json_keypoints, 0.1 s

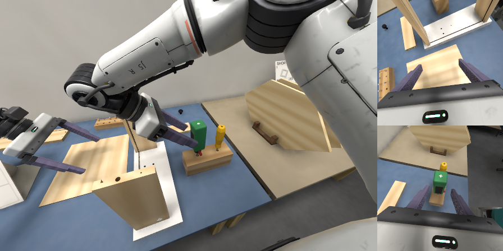R 425 -110 197, 4 -71 -71, -100 -6 1, 72. L 535 233 102, -1 -58 -81, -97 19 -12, 120. Base. Camera 151 -26 470, 73 -23 -64, -30 -95 0
{"right": {"points": [420.2, -24.7, 281.6, 470.5, -106.7, 196.5, 379.0, -112.4, 197.3]}, "left": {"points": [536.7, 302.7, 199.6, 466.7, 245.9, 93.8, 603.5, 219.6, 110.5]}, "base": [0.0, 0.0, 0.000]}

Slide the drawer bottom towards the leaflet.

{"right": {"points": [420.1, -24.8, 281.3, 470.6, -107.1, 196.5, 379.1, -112.6, 197.0]}, "left": {"points": [546.9, 294.9, 197.4, 478.7, 257.8, 82.1, 613.0, 221.2, 99.8]}, "base": [-0.2, 0.0, 0.000]}
